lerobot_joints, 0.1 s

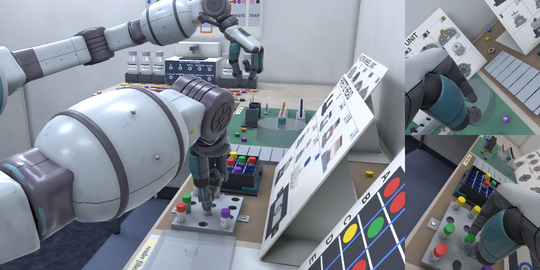R joints 121 25 -79 92 101 -61 -24, 740 131 53, 1 5 -100, 5 100 5, 1, tips 21 43 153, 24 75 154, 9 53 89. L joints -19 99 72 80 103 -72 -16, 723 674 201, -1 0 -100, -97 25 1, 1, tips 21 -42 153, 24 -73 155, 9 -55 93. Torso joints 280. Camera 906 -564 407, -24 92 -30, 97 25 0
{"right_j1.pos": 121.2, "right_j2.pos": 25.2, "right_j3.pos": -79.4, "right_j4.pos": 92.1, "right_j5.pos": 100.9, "right_j6.pos": -61.3, "right_j7.pos": -23.9, "right_grip.pos": 1, "right_thumb_x.pos": 21.3, "right_thumb_y.pos": 42.6, "right_thumb_z.pos": 152.6, "right_index_x.pos": 24.0, "right_index_y.pos": 74.9, "right_index_z.pos": 154.2, "right_middle_x.pos": 9.0, "right_middle_y.pos": 53.4, "right_middle_z.pos": 89.3, "left_j1.pos": -19.2, "left_j2.pos": 99.5, "left_j3.pos": 72.2, "left_j4.pos": 79.5, "left_j5.pos": 102.8, "left_j6.pos": -72.0, "left_j7.pos": -16.3, "left_grip.pos": 1, "left_thumb_x.pos": 21.4, "left_thumb_y.pos": -42.5, "left_thumb_z.pos": 152.7, "left_index_x.pos": 24.0, "left_index_y.pos": -73.0, "left_index_z.pos": 154.7, "left_middle_x.pos": 8.9, "left_middle_y.pos": -54.6, "left_middle_z.pos": 93.2, "t1.pos": 280.1}

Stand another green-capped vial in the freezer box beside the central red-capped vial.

{"right_j1.pos": 121.7, "right_j2.pos": 25.1, "right_j3.pos": -79.0, "right_j4.pos": 92.1, "right_j5.pos": 101.3, "right_j6.pos": -61.9, "right_j7.pos": -23.7, "right_grip.pos": 0, "right_thumb_x.pos": 22.3, "right_thumb_y.pos": 55.3, "right_thumb_z.pos": 149.3, "right_index_x.pos": 25.6, "right_index_y.pos": 62.7, "right_index_z.pos": 150.8, "right_middle_x.pos": 9.0, "right_middle_y.pos": 53.4, "right_middle_z.pos": 85.3, "left_j1.pos": -19.2, "left_j2.pos": 99.4, "left_j3.pos": 72.2, "left_j4.pos": 79.5, "left_j5.pos": 102.8, "left_j6.pos": -72.0, "left_j7.pos": -16.3, "left_grip.pos": 1, "left_thumb_x.pos": 21.4, "left_thumb_y.pos": -42.2, "left_thumb_z.pos": 152.7, "left_index_x.pos": 23.5, "left_index_y.pos": -73.0, "left_index_z.pos": 154.6, "left_middle_x.pos": 8.9, "left_middle_y.pos": -54.7, "left_middle_z.pos": 93.3, "t1.pos": 280.1}
